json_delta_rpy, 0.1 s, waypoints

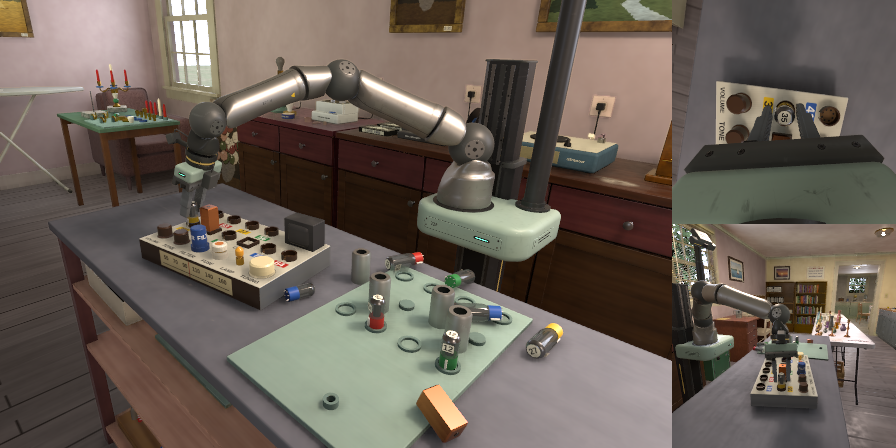R 658 -372 96, 12 -29 -95, -92 -38 0, 34. Base. Camera 1118 555 460, -67 -65 -37, -70 71 2

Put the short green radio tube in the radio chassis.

{"arm": {"position": {"x": -0.5, "y": 0.1, "z": 7.4}, "rotation": {"roll": 0.1, "pitch": 0.2, "yaw": -0.9}}}
